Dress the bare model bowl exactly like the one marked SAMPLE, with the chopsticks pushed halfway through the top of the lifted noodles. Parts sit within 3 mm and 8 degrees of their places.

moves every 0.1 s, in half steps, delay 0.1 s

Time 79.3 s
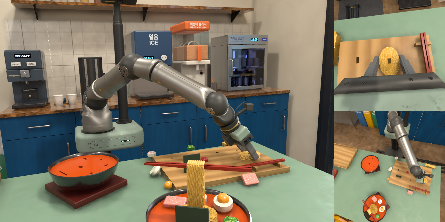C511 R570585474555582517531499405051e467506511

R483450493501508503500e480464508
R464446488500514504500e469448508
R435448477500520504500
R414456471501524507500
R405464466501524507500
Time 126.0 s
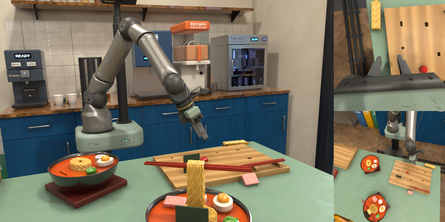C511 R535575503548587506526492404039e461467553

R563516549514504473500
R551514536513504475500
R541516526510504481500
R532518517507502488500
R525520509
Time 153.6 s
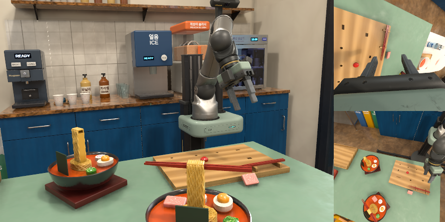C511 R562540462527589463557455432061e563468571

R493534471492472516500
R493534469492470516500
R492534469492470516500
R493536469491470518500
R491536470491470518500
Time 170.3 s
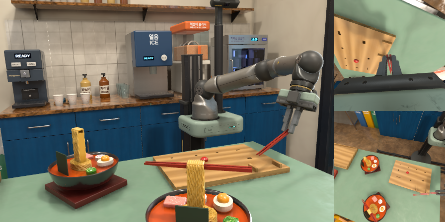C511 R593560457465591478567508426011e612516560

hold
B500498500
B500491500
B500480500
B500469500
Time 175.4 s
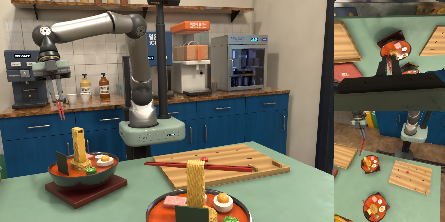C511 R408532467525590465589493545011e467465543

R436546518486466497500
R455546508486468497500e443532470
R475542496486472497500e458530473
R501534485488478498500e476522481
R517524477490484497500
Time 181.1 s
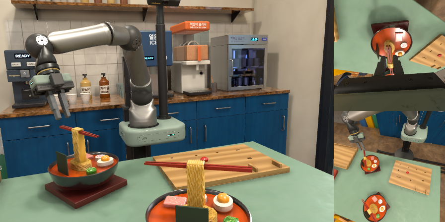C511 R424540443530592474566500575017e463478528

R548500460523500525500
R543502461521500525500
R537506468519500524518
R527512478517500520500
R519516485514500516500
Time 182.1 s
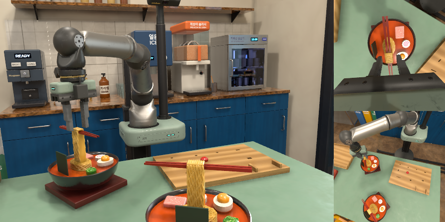C511 R437545432500600500566499575035e472496514

hold
R500514500
R497526501
R497530501500502500500
R500524500
R502518501
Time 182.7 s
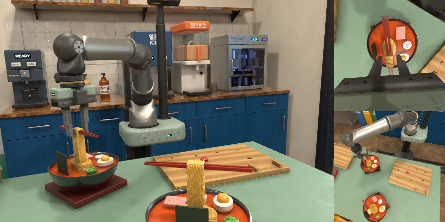C511 R436550432500600500566500575035e473497514

R501512498
R498508499
hold
hold
R500500500499500502464
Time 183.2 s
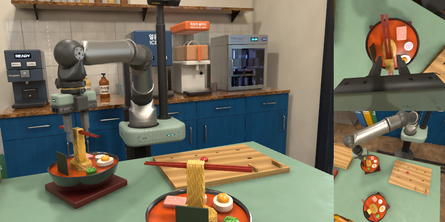C511 R436553432500600500567500575035e474497514

hold
hold
hold
hold
hold
R500492500
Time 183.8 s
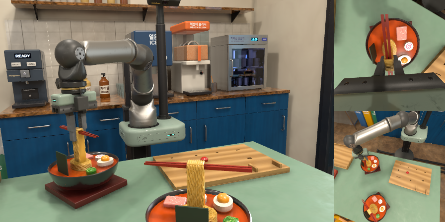C511 R436553432500600500567500575018e474497514

R502484501
R500478500
R500474500
R500476500
R502480501501504498500
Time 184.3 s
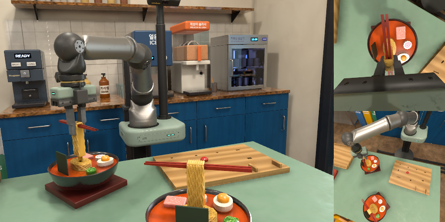C511 R436549432500600500567500575018e473496515

R500490500501518498500e500508496
R500496500500534500500
R502500501500554500500
R500500500500570500500
R498500499500582500500
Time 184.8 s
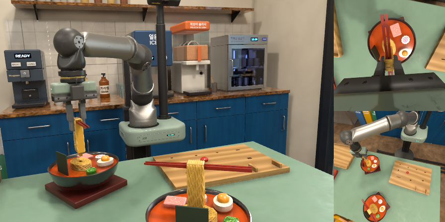C511 R437546432500600500587500549018e473497514

R500500500500592500500
R500500500500596500500e509512496
R500500500500596500500
R500500500500598500500
R500498500500600500500
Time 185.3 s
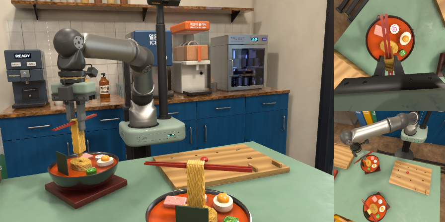C511 R437546432500600500593500462018e475499513

R501500498501600498500e505514496
R500500500500598500500
R500500500500598500500
R500500500500598500500
R497500501500596500500e506512497
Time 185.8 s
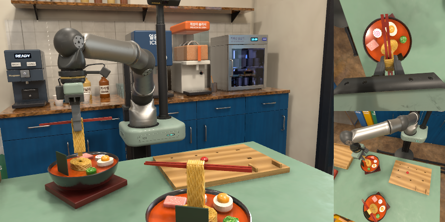C511 R437546432500600500532500405018e476502512

R500500500498590499500
R500500500500580500500
R500498500500570500500
R500500500500554500500
R502500501500540500500
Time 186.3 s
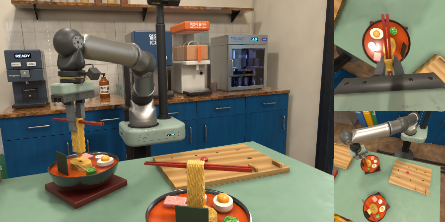C511 R436546432500600500453500412018e477504511

R503500499500526500500
R503500499500514500500
hold
hold
hold
R497504501500502500500
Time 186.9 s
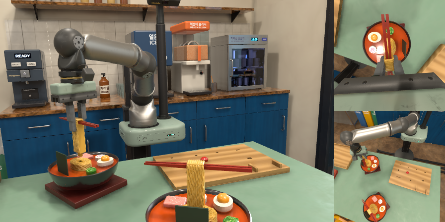C511 R437546432500600500435500424018e477504511

R497508501
R500510500501502498500
R500508500
R500508500e504508497
R500508500e509510500
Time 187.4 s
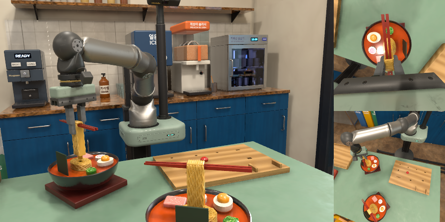C511 R437548432501600500433501425018e477505511

R500508500
R499510502
R500510500
R500508500
R500508500
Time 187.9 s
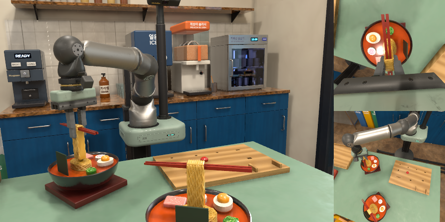C511 R437551432501600500434501425018e479506510

R500510500
R500510500
R500508500
R500504500
hold
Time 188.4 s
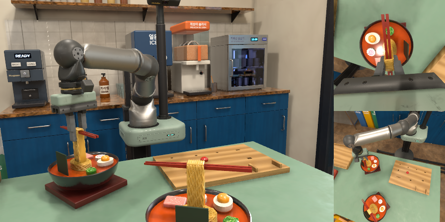C511 R437553432501600500434501425018e479507510

hold
R500500500500500500510
R500498500500500500507
hold
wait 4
R500478500
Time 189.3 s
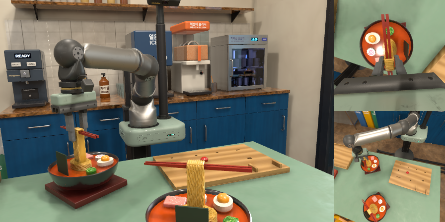C511 R437553432501600500434501425025e479507510

R500456500
R499436506
R503428515
R506428539
R510438559e549454535
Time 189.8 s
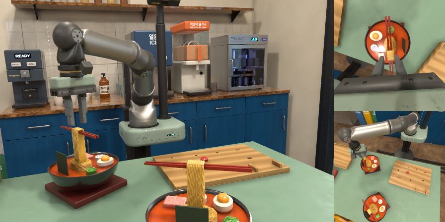C511 R437540433501600500434501425025e476501512

R514450564e557460537
R511460557500500500540
R506470548500500500540
R506478539502500501540
R505488521502500501540
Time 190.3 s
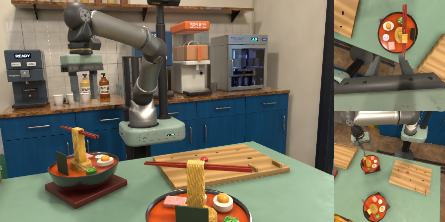C511 R439527449501600499434500425062e488490522

R502498505500500500540
hold
hold
hold
R500500500
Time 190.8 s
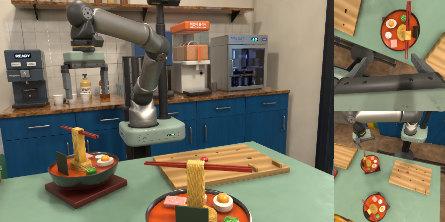C511 R440525451501600500434500425110e490488523

hold
hold
hold
hold
hold
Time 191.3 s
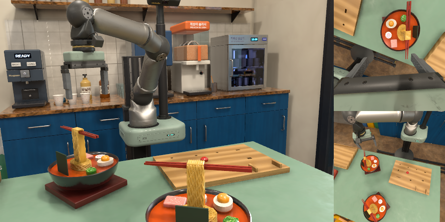C511 R440525451501600500434500425110e490488523

done
